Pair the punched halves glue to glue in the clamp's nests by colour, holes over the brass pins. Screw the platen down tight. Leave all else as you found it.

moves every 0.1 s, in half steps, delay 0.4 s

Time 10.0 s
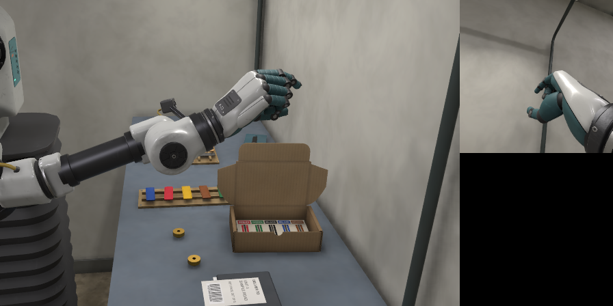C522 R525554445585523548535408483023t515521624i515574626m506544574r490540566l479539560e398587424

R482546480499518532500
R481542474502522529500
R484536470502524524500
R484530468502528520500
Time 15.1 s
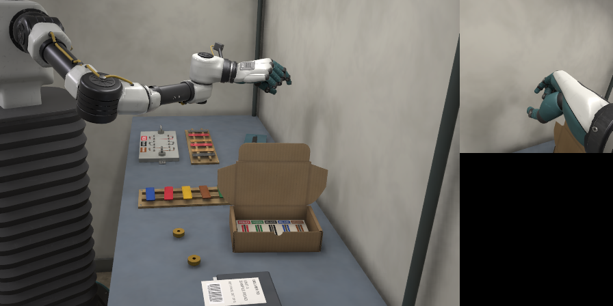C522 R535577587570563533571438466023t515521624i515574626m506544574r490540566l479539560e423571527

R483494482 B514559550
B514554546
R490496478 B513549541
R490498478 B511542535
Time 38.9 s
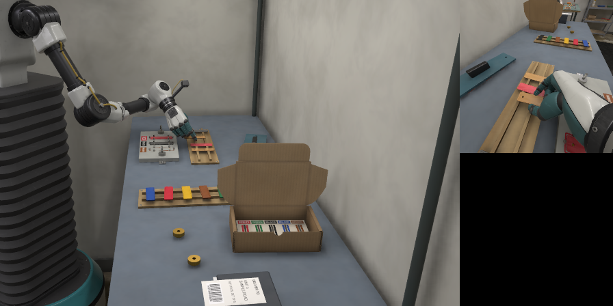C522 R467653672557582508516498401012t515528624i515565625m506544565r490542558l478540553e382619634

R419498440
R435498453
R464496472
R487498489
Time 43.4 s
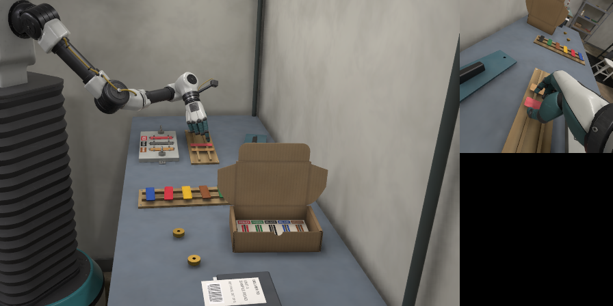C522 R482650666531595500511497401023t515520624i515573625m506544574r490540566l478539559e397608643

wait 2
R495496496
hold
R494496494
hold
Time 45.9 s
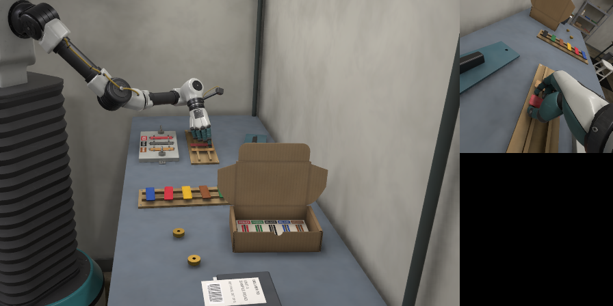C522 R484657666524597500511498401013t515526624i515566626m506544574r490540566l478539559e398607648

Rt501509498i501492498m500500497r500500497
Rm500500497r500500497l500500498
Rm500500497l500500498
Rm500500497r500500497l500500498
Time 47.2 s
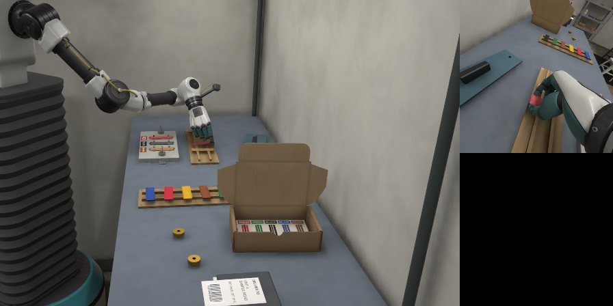C522 R487654667537593502513497401011t515528624i515565625m507544564r490541558l479541553e397609644

R486502496505500468500t500504499i501495499r500500501
R486500496502500483500
R486496496r500500501
R489488497
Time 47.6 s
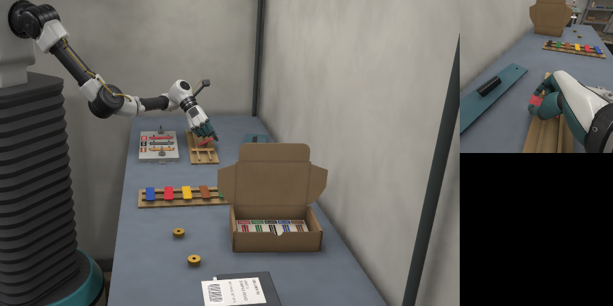C522 R489650667560579506514498401012t515528624i515565626m507544566r490542559l478541553e392612637

R485482494m500500501
R481476494
R474470494
R469468494
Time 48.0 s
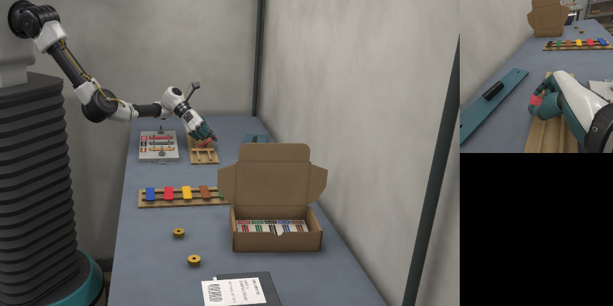C522 R488650667571570508513498401012t515528624i515565626m507544567r490542560l479540554e388614634

R463470491
R458474491
R457478492
R457484492
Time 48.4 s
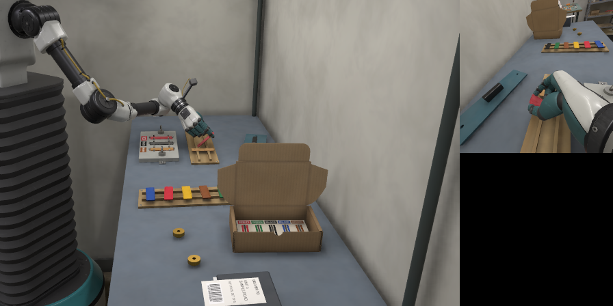C522 R485646666571570508513498401012t515527624i515565626m507544568r490541560l479540554e388614630

R456490490
R456496490
R456500490
R457506492
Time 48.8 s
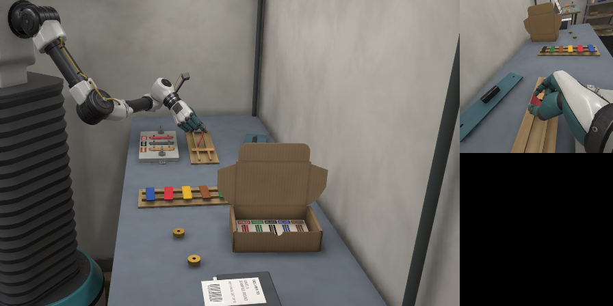C522 R476641665571570508513498401012t515527624i515565626m507544568r490541560l479540554e386612623

R459512493
R462516493
R464520492
R467524493
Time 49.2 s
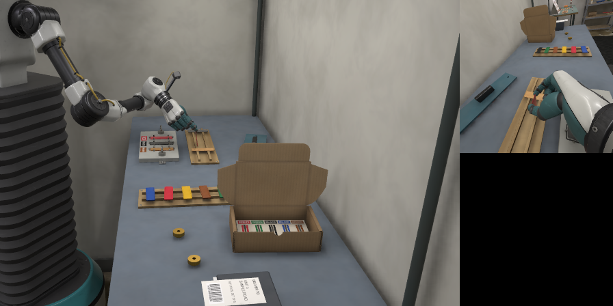C522 R469641664571570508513498401012t515527624i515565626m507544568r490541560l479540554e384613619

R471528493
R474530494t500505499
R478532494i500498499l500500501
R482534496i500498500
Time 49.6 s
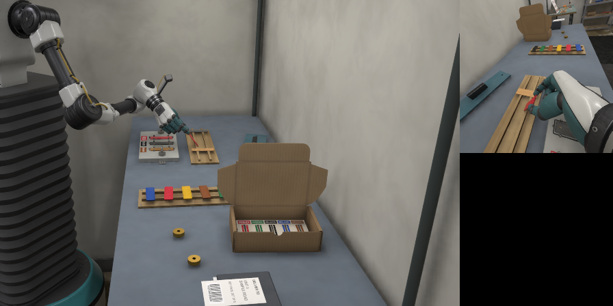C522 R461644663571570508513498401012t515527624i515565626m507544568r490541560l479540554e378615617

R486514496t500498501i500501501m500499506r500499506l500499505
R489476497t500501500i500499500m500499504r500499504l500499503
R489446497t500499501i500502501m499500505r500499505l500499504
R489436497i499501500r500500502
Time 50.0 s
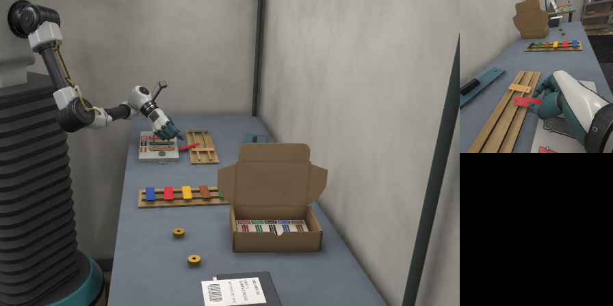C522 R456651662571570508513498401004t515533623i516560624m507544568r490541560l479540555e371619617

R484446504
R487470505m500500501
hold
R497498499
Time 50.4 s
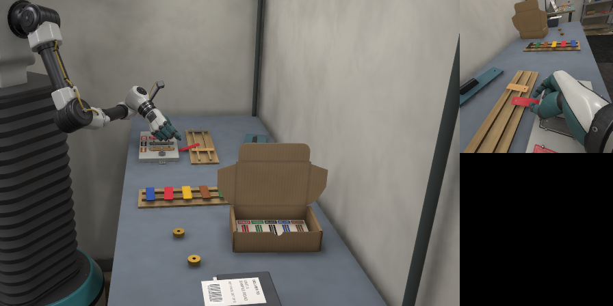C522 R454647662571570508513498401005t515532624i516561625m506543573r490540565l478539559e373617614

hold
Rt500499500i500503501
Rt499490502i499511502
Rt500475502i499522503
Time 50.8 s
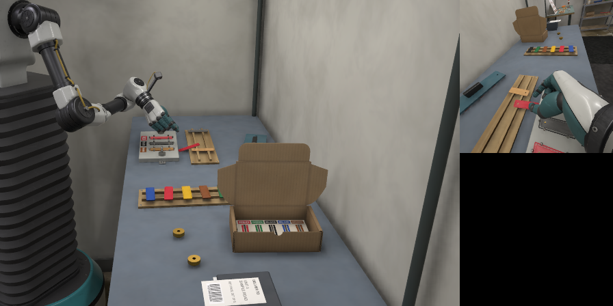C522 R452641663571570508513498401006t515531624i515561625m506543574r490540566l478539560e374617615

Rt501467500i499529500
Rt501467497i500524499
Ri501522496
Ri501515496
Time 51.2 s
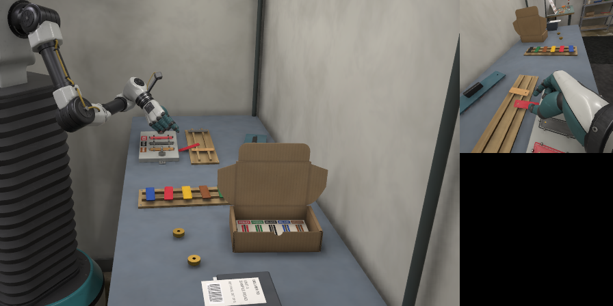C522 R453642663571570508513498401021t514522626i515572628m506543575r490540566l478539560e374617615

Rt500496499
hold
Ri500503499
R503504496499498507500t500504501i500496500
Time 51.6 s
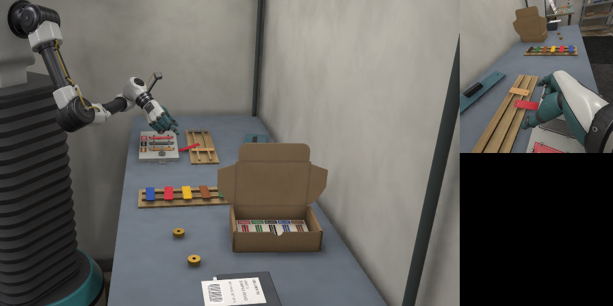C522 R453642663571570508513498401068t515490624i515602625m506543575r490540566l478539560e374617615

R515514494495492521500
R526522493494488531500t500513501i500489500
R532528492494486535500t500504501i500502499m500500499l501500499
R530528493494486535500t500504501i500502500m500500497r500500497l501501498
R530528493494488535500t500505499i500497498m501500500r500499500l501500500
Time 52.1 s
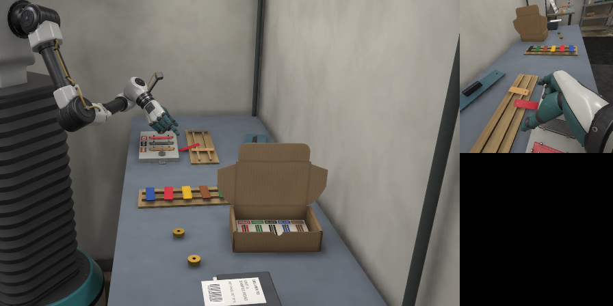C522 R454643662567574509516498401064t515491624i515597626m506543575r490540566l478539560e376615614

R528526494493488533500t500509496i500490494m500500501r500500501
R527526494493488533500t500508494l500500501
R519518494496490525500t500509489i501489483
R511508494497494515500t500510485i501489486
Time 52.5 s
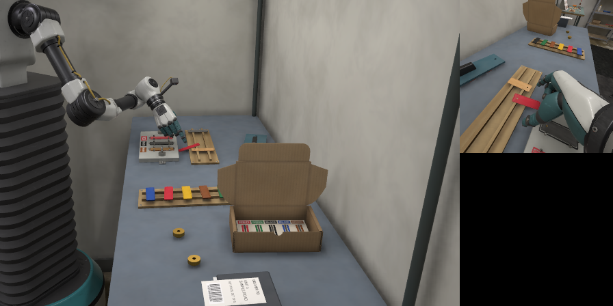C522 R459649662549587510524498403058t515497625i515597626m506544573r490540565l479539559e383610613

R502502495t501511488i501491490
Rt499504496i499500500m500500499r500500499l500500499
Rt500502497i500498499m501500500l500499500
Rt500502498m501500500l500499500
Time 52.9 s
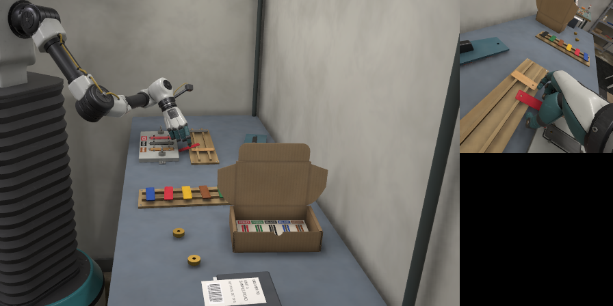C522 R464655661528596509532500405034t516512614i516578610m506543574r490540566l479539560e390606616

Rt501504498i501496498m500500499r500500499l500500499
Rt500502499i500499500m499500500r500500501l500501500
Rr500500501
Ri500501500m500500501
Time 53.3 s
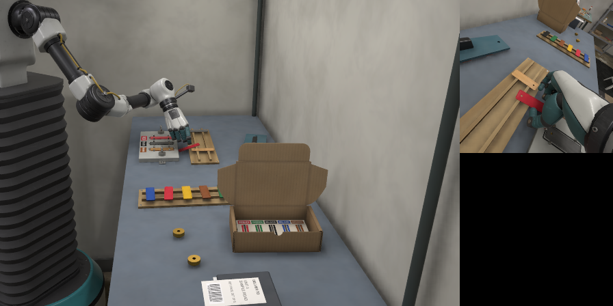C522 R464655661528596509532500405026t516518607i516575608m507543574r490540566l479538559e390607616

Ri500501500
hold
R498508496
R497520495
R497526495503498501500
R495524496
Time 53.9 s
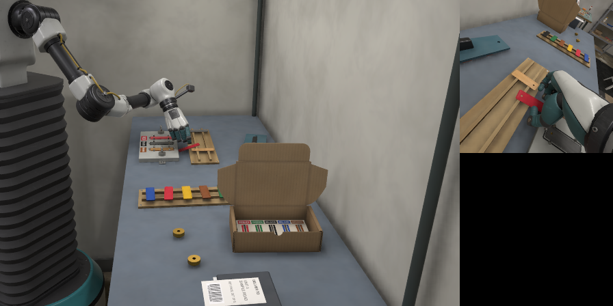C522 R464655661528596509532500405024t516520606i516574607m506543574r490540566l478539559e390607616

R495518496
R496512497
R499504498
hold
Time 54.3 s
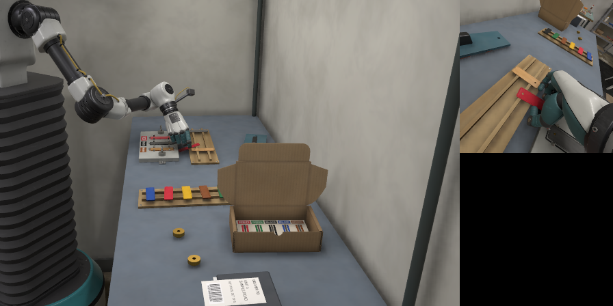C522 R464660661527596510533501406024t516520606i516574607m506544574r490540566l478539559e389608617

hold
R495498496
hold
Rt501511500i501489500
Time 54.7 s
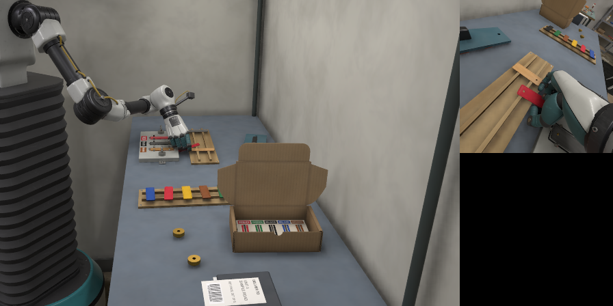C522 R464662661527596510533501406024t516520606i517574607m506544574r490540566l478539559e387610618

hold
Rt501509500i501488500
Rt501506500i501495500
Rt500495499i500499499r500500499
Rt500498498i501497498m500500497r500500497l501500498
hold
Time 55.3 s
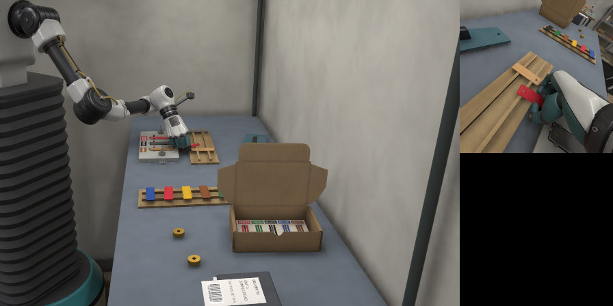C522 R464662661527596510533501406011t517528607i517565608m506543574r490540566l478539559e387610618

Rt500502499i500496499m500500497r500500497l501500497
Rm500500497r500500497
Ri500496499m500500497r500500497l500500498
Rt500502499m500500497r500500497l500500498
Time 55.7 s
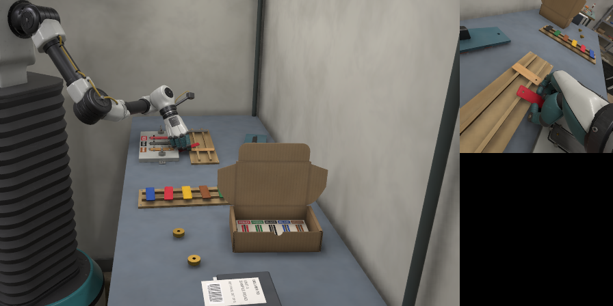C522 R464662661527596510533501406013t517525606i518563607m506544572r490540564l479539558e387610618

Rm500500497r500500497l500500498
Rm500500497l500501498
R498498496
Rt500502499m500501498r499501499l500501498
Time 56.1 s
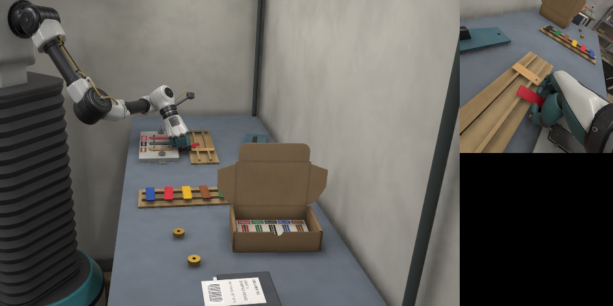C522 R464662661527596510533501406012t517526606i518563607m506544569r490540561l479540556e387610618

hold
hold
R500494496r500501499
R498488496
R498482496
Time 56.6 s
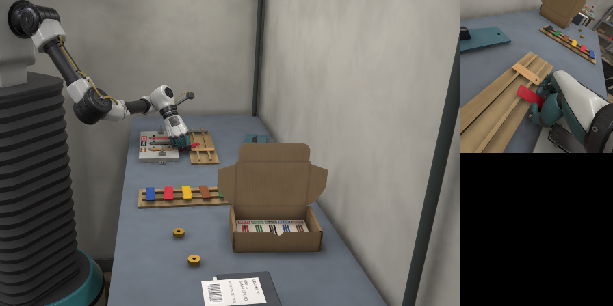C522 R464662661527596510533501406012t517526606i518563607m506544565r490541558l479541553e387610618

R496478497
R496474497
R496470497
R498464496
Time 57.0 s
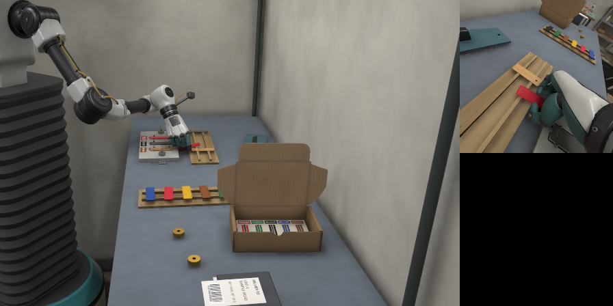C522 R464662661527596510533501406012t518527607i518563608m506545565r490541558l478541552e388609618

R498462496
R497472495
hold
hold
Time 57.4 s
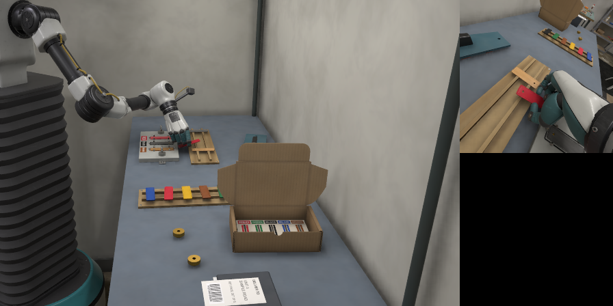C522 R464657661527596510533501406012t518527607i518563608m506545565r490542558l478541552e390607616

hold
R517498511497508511500
R537502525495518523500
R545504537492522532500
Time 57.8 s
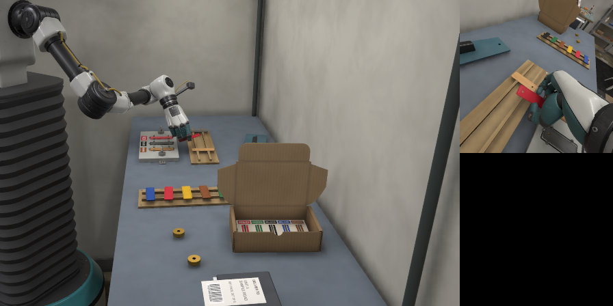C522 R464652661527596510533501406012t518527607i518563608m506545565r490542558l478541552e393603613

R540506535494520531500
R526516527496514523500
R512526514498508513500
R499528503498504505500
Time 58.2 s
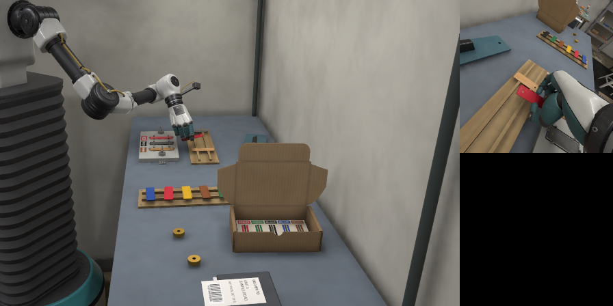C522 R468653663520598507528501404012t518527607i518563608m506545565r490542558l478541552e394607624

R496520497t499501499r500501500
R495510496i500498500
Rt500499500i500501500r500499500
Rt500497501i500503500r500499500
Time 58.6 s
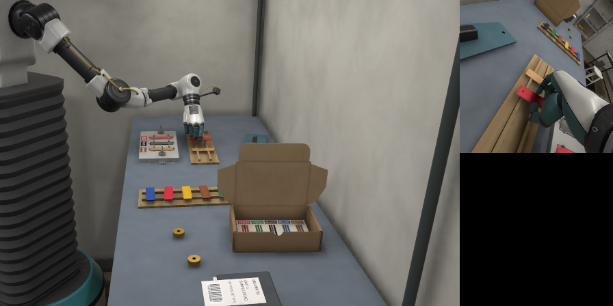C522 R474657669503600502517502402012t518527607i518563608m506545565r490542558l478541552e398608647

Rt500494501i500505500
Rt499492500i498511500m500499504r500500502l500499502
Rm500500506r500498503l501498503
Rt499497499m500499507r500499506l500499505
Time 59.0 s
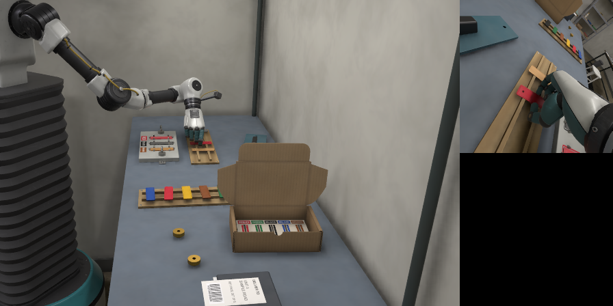C522 R474660669503600502517502401012t517527606i518563608m506545565r490542558l478541552e397608649

Rm500500505
Ri500501500m500500503l500499503
Rm500500502r500500502l501500502
Rr500500502
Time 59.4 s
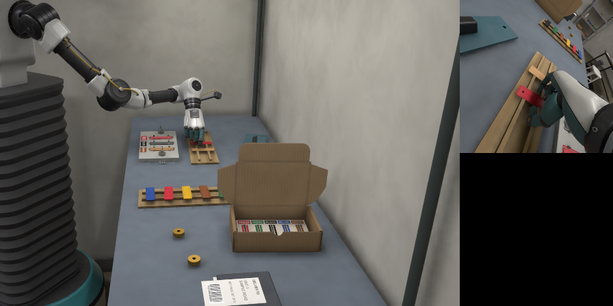C522 R474660669503600502517502401026t516518607i516574608m506544569r490540560l479539554e397608649

Rl500500501
Rl500500501
hold
hold
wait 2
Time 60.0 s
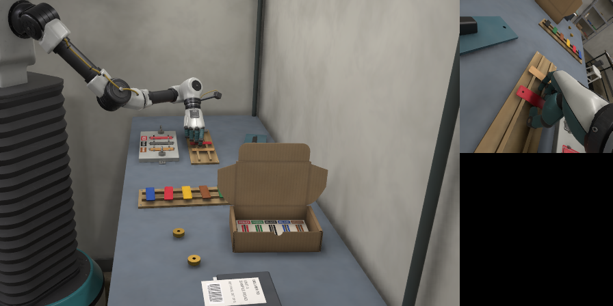C522 R474660669503600502517502401026t516518606i516575608m506544574r490540566l479539559e397608649

R495496498
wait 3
R494476497
R494454497
R495442496
R495446496
R495464496
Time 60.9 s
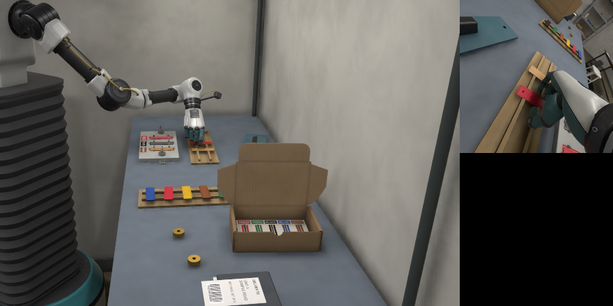C522 R474660670503600502516502401026t516518606i516575608m506544574r490540566l479539559e398608649

R495484496
hold
hold
Rt500500502i500501502
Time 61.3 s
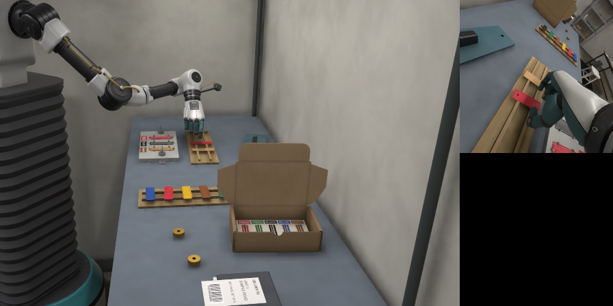C522 R474651670503600502517501401026t516518606i516575608m506544574r490540566l479539559e399606646

Rt501496508i498507510
Rt502487515i498518516
Rt497476515i499524513
Rt498475509i501518506
Rt499484502
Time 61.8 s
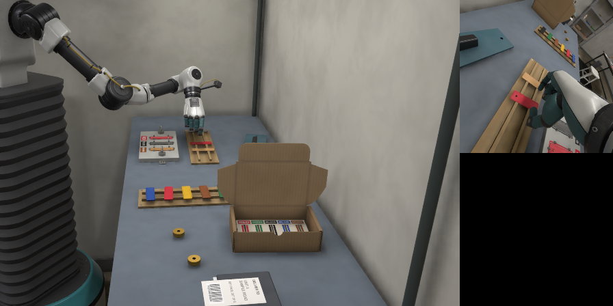C522 R474649669503600502516501401027t516518607i516576609m506544574r490540566l479539559e400606646

Rt500494499i501504499
Rt500497499i500503499
hold
hold
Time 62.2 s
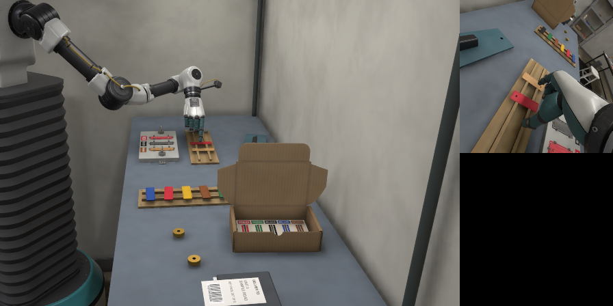C522 R474649669503600502517501401067t515491624i515603625m506544574r490540566l479539559e400606646

hold
R494498497501500486500t500506502i500495502
R489498497502502474500t500511502i500490502
R486500496502502467500i500489501
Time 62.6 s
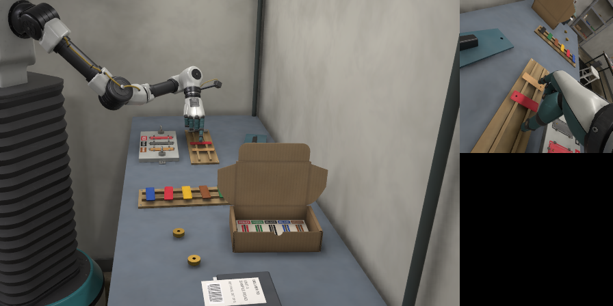C522 R474649669503600502517501401071t515488623i515605624m506544574r490540566l479539559e400606646

R489500497502502467500t500511500i500490500
R490502499502502467500t500510500i500491500
R490502499504502466500t500503500i500497500
R490504499504500466500t500503500i500496500
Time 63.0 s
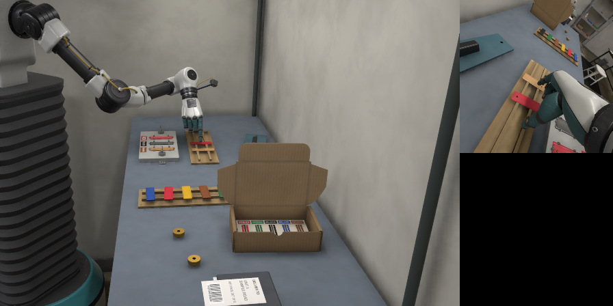C522 R474649670514599503516500401060t515495625i515598626m506544574r490540566l479539559e398607643

R489504497503500469500t500510500i500490500
R489502497503502469500t500510500i500489500
R490502499502502471500t500510500i500489500
R495502498502502478500t500509500i500495500
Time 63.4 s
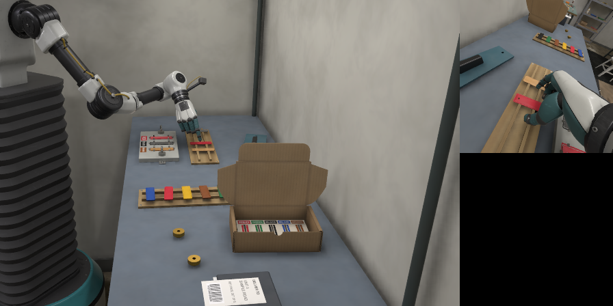C522 R473650670539592505515499401047t515504625i515589626m506544574r490540566l479539559e391612635

R496500497t500502500i500498500
Rt500502499i500494499m500500499r500500499l500500499
Rt500502500i500498500m500500501r500500501l501500500
Rt500504499i500496499m499500500r500501500
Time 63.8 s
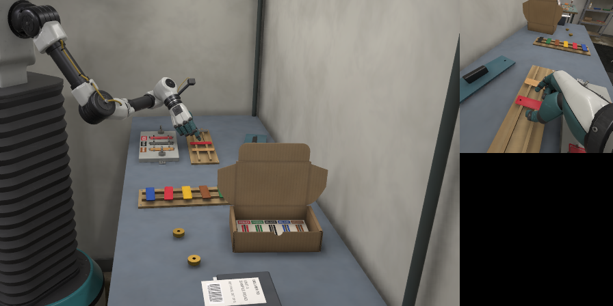C522 R473651670555583506514498401030t515515625i515577626m506544574r490540566l479539559e387615633

Rt500502500i500501500m500500501r500500501l500500501
hold
hold
R501508497
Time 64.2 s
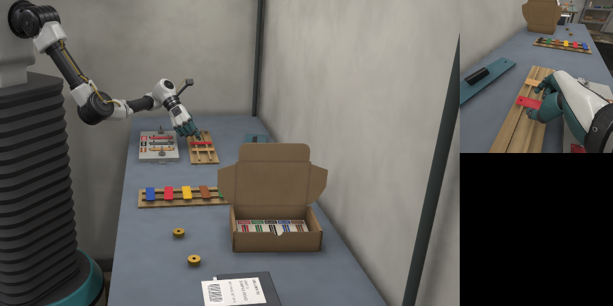C522 R473651670557582506513498401024t515519624i515573625m506543574r490540566l479539559e385616633

R506520499499498498500
R506528499
R504524498
R501520497
R499514498
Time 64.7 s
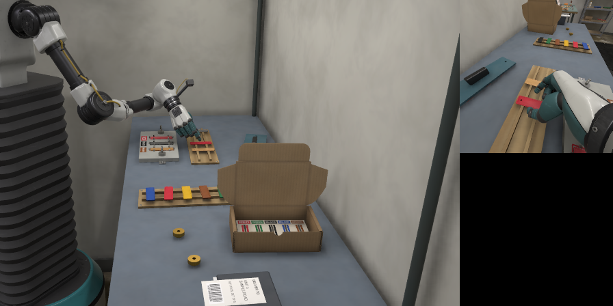C522 R474653670557582506514497401023t515520624i515573625m506543574r490540566l478539560e385616634

hold
R496502497
Rt499505500i500495500
Rt499511500i500489500
